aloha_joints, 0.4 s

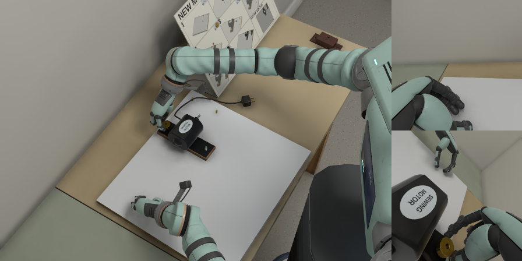R joints 41 43 -17 68 97 -79 -26, 582 -304 50, 1 1 -100, 61 79 2, 0, tips 1 30 104, 25 48 105, 5 38 59. L joints 58 20 -63 71 32 -42 105, 586 -67 33, 6 -62 -78, -100 -8 -2, 19, tips 12 -23 104, 17 -55 105, 4 -56 105. Torso joints 223. Base. Camera 393 618 1336, 6 -58 -82, -99 -10 0
[1.017, 0.350, -1.096, 1.244, 0.555, -0.727, 1.836, 0.24, 0.012, -0.023, 0.104, 0.017, -0.055, 0.105, 0.004, -0.056, 0.105, 0.716, 0.752, -0.302, 1.195, 1.701, -1.373, -0.454, 0.00, 0.001, 0.030, 0.104, 0.025, 0.048, 0.105, 0.005, 0.038, 0.059, 0.223, 0.000, 0.000, 0.000]

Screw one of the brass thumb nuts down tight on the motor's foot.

[1.018, 0.337, -1.108, 1.206, 0.565, -0.706, 1.824, 0.36, 0.012, -0.023, 0.104, 0.017, -0.055, 0.105, -0.001, -0.074, 0.110, 0.720, 0.752, -0.302, 1.190, 1.702, -1.375, -0.455, 0.00, 0.015, 0.038, 0.102, 0.017, 0.036, 0.099, 0.005, 0.038, 0.059, 0.223, 0.000, 0.000, 0.000]
